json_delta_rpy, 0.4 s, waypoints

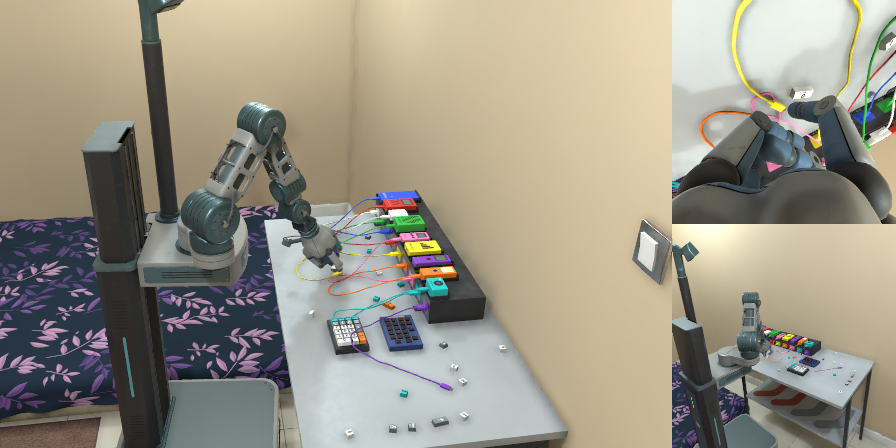R 434 82 45, 45 27 -85, 74 42 53, 0, tips 0 21 128, 20 0 158, 0 -19 95, -20 0 158. Base. Camera 322 -1707 1115, 6 89 -46, 100 -6 2

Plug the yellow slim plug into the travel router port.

{"arm": {"position": {"x": 0.3, "y": -1.1, "z": -19.1}, "rotation": {"roll": -0.1, "pitch": -0.3, "yaw": -1.1}, "thumb": {"thumb_x": 0.0, "thumb_y": 5.9, "thumb_z": -6.4}, "index": {"index_x": -0.1, "index_y": 0.0, "index_z": 0.0}, "middle": {"middle_x": 0.0, "middle_y": -4.7, "middle_z": 2.7}, "ring": {"ring_x": 0.1, "ring_y": 0.0, "ring_z": 0.0}}, "base": {"forward": -0.1, "left": 0.0, "turn_left": 0.0}}
